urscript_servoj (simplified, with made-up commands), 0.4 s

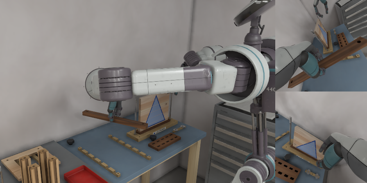R joints 87 56 -86 131 46 -80 80, 564 -143 292, -3 3 -100, 100 -1 -3, 34, tips 21 31 153, 30 85 154, 6 85 154. L joints 103 67 -111 103 115 -44 -50, 618 306 233, 2 1 -100, -34 94 0, 31, tips 21 -33 153, 30 -83 154, 5 -84 154. Torso joints 556. Base. Camera -468 1262 894, 65 -68 -33, -72 -70 3
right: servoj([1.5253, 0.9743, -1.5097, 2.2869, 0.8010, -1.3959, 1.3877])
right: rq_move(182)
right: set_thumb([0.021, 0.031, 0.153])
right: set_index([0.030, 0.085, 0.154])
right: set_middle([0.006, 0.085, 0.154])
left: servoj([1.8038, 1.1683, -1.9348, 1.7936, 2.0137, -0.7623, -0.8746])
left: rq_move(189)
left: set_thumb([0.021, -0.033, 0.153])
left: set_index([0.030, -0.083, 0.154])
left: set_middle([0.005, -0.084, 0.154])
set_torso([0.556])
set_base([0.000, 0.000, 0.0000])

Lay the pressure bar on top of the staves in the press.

right: servoj([1.3917, 1.0736, -1.5892, 2.3179, 0.5984, -1.2827, 1.3999])
right: rq_move(181)
right: set_thumb([0.021, 0.030, 0.153])
right: set_index([0.030, 0.086, 0.154])
right: set_middle([0.006, 0.085, 0.155])
left: servoj([1.9933, 1.2251, -1.9581, 1.9914, 1.7909, -0.7657, -0.3546])
left: rq_move(222)
left: set_thumb([0.023, -0.053, 0.147])
left: set_index([0.029, -0.070, 0.151])
left: set_middle([0.007, -0.077, 0.152])
set_base([0.000, 0.000, 0.0003])
